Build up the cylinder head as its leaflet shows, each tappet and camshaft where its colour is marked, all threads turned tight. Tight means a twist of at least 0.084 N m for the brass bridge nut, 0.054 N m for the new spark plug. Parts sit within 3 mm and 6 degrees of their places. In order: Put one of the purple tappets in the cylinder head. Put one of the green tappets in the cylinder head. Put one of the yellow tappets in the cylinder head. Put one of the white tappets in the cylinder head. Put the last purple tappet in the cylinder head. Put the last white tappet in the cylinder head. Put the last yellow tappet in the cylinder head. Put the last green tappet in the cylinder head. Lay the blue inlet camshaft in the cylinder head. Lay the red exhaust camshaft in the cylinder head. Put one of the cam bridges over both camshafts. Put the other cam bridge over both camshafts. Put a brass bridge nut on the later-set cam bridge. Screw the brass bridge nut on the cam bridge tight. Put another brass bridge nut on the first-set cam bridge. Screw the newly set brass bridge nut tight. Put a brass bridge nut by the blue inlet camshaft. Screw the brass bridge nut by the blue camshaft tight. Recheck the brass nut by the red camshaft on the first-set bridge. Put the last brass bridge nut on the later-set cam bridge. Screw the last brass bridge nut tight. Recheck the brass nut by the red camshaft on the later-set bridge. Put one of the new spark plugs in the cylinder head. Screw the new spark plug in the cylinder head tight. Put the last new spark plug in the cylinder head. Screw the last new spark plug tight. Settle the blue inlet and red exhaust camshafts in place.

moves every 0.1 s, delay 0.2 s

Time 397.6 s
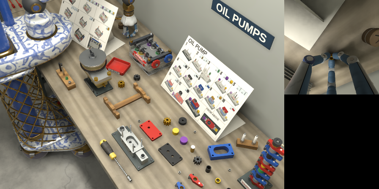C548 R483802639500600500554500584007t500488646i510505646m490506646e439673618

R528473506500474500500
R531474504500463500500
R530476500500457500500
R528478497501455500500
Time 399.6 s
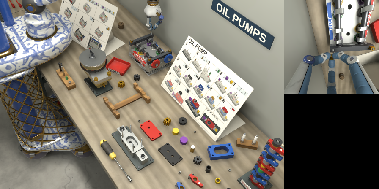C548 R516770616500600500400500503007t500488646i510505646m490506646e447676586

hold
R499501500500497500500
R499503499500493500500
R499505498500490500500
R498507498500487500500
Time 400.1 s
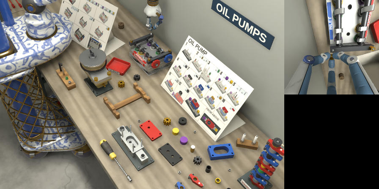C548 R516771616500600500400500501007t500488646i510505646m490506646e447676586

R498507499500486500500
R498507499500487500500
R499508499500492500500
R500508499500497500500
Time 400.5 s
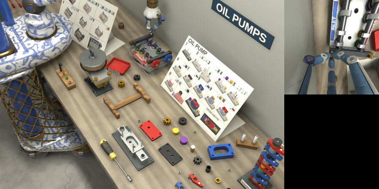C548 R515773615501600500402500482007t500488646i510505646m490506646e447677585

R500507500i486491491m515491491
R500505500
hold
R500502500
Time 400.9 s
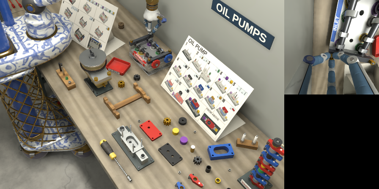C548 R515777615500600500403500475007t500488646i510505646m490506646e448679584

hold
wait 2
R499501500500504500500
R499501500500509500500
R500501500500519500500
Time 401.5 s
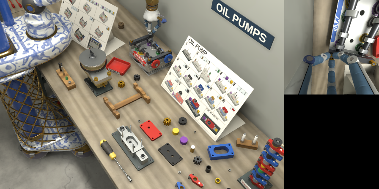C548 R515777615501600500403501475007t500488646i510505646m490506646e448679584

R500501500501529500500
R499501500501541500500
R499501500500551501500
R499501500500555501500
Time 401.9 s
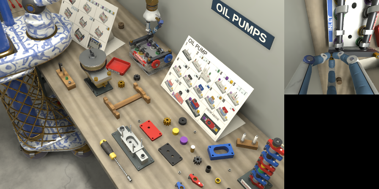C548 R515777615501600500400501503007t500488646i510505646m490506646e448678585

R499501500499556500500
R499501501499557500500
R499501501500557501500
R498501500500556501500
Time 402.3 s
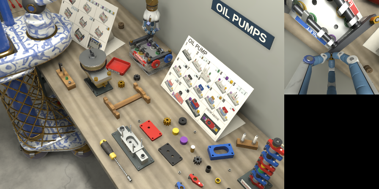C548 R515777615501600500432500574007t500488646i510505646m490506646e447676591

R498501500500556500500
R498501501500556500500
R498501501500556501500
R498501501500556501500
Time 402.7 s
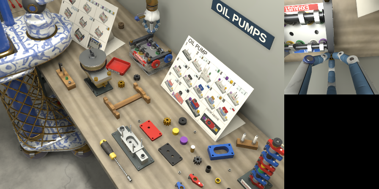C548 R515777615501600500512500599007t500488646i510505646m490506646e445674597

R498501501500556501500
R499501502500556500500
R499501502500556500500
R499501502500556501500
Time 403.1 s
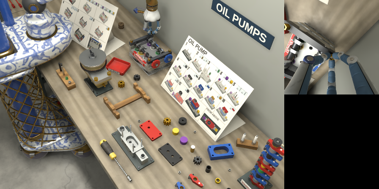C548 R515777615500600500582499557007t500489646i510505646m489507646e444674603

R499501502500556501500
R499501502500556500500
R499501502500554500500i485492491m515489490
R499501502500543501500
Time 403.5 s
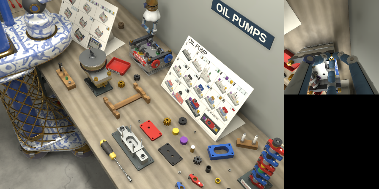C548 R515777615500600500597500476007t500489646i510505646m490507646e443675609

R499501502500528501500
R499501502500514500500
R499501502500505500500
hold
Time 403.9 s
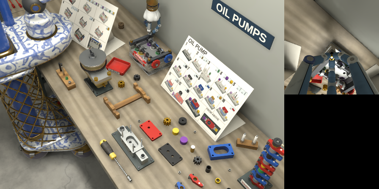C548 R515777615500600500564500423007t500489646i510506646m490507646e443676613

hold
R499501502501499500500t500508496i488493494m511491493
R499501502501497500500t500503499i496498498m504497498
R499499501500490500500t500499500i501500500m499500500
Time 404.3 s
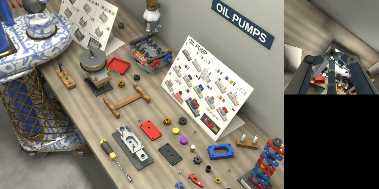C548 R515777615500600500560500420007t500489646i510506646m490507646e442676614

R500499499500480500500i501500500m499501500
R500499499500465500500t500498500i501500500m499501500
R500499500500452500500t500498500i502500500m498501500
R500499500500446500500t500496499i503501499m497502499
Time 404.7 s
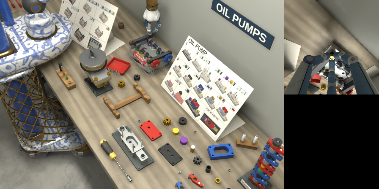C548 R515777614500600500573500431011t500487646i511508647m488507647e443676612

R500500500501445500500i503501499
R500500500501445500500
R500500500500445500500t500499500
R499500500500445500500t500499501
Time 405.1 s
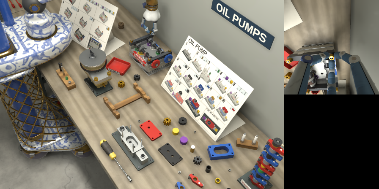C548 R515777615500600500600500503017t500484646i514508646m485509646e444675607

R499500500500445500500
R500500500500445500500m500500501
R500500500500445500500
R500500500500446500500
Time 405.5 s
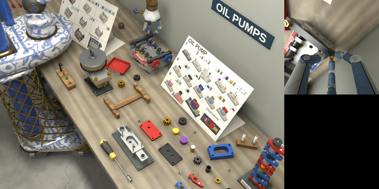C548 R515777615500600500563500577020t500482646i515509646m484510646e445674601

R500500500500445500500
R500500500501445500500
R500500500501445500500
R499500500500445500500
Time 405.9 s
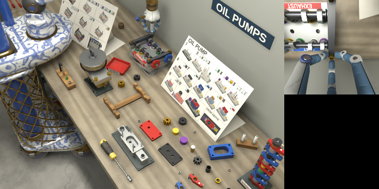C548 R515777615500600500484500599020t500482646i515509646m484510647e446675595

R500500500500445500500
R500500500500445500500
R500500500500447500500
R500500500500457500500
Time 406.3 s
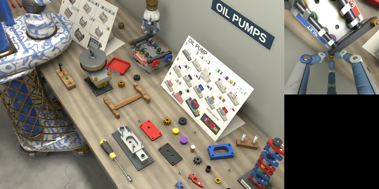C548 R515777615500600500415500553020t500482646i515509646m484510647e447677589

R500500500501469500500
R499500499501481500500
R499500500500490500500
R500499500500496500500
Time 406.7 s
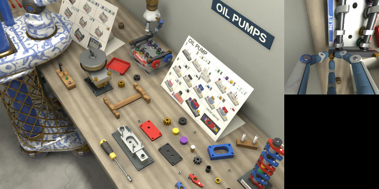C548 R515777615500600500400500490020t500482646i515509646m484510647e448679585

hold
hold
hold
R500500501500498500500t500504500i497498500m505497499
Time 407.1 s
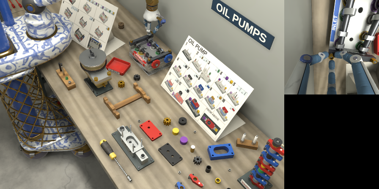C548 R515777615500600501402500480020t500482646i515509646m484510647e448679584

R500500501500497500500
R500500500500496500500t500504500i497498500
R500500500500496500500t500504500i496498500m504497500
R500500500500499500500t500501500i496498500
